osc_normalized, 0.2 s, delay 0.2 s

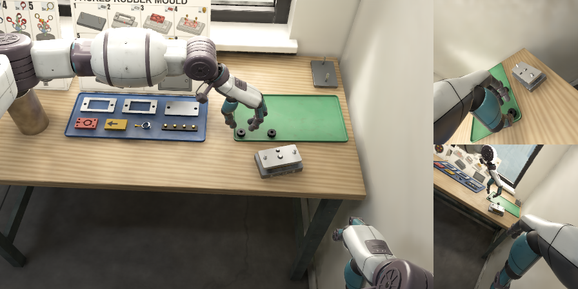R 739 198 176, 0 0 -100, 14 99 0, 119, tips 21 -14 152, 30 130 154, 6 130 155. L 584 673 59, 0 0 -100, -100 0 0, 31, tips 22 -33 152, 33 -85 154, 9 -84 153. Base. Camera 475 -55 916, 3 61 -79, 100 -4 1

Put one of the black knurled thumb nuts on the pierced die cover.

[0.000, 0.000, 0.000, 0.000, 0.000, 0.000, -1.00, 0.000, 0.000, 0.000, 0.000, 0.000, 0.000, 0.000, 0.000, 0.000, 0.000, 0.000, 0.000, 0.000, 0.000, 0.000, 0.42, 0.000, 0.000, 0.000, 0.000, 0.000, 0.000, 0.000, 0.000, 0.000, 0.000, 0.000, 0.000]
